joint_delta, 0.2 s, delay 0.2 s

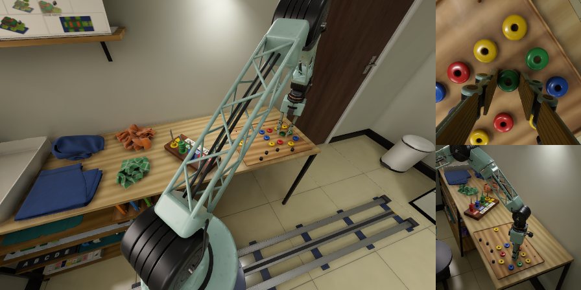R joints 145 54 79 0 47 -9, -730 -538 38, 0 0 -100, -70 71 0, 39. Torso joints 54. Base. Head -108 44. Camera -45 132 727, -22 -69 -69, -95 31 0

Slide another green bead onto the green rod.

R483452547497502503490 B500500500
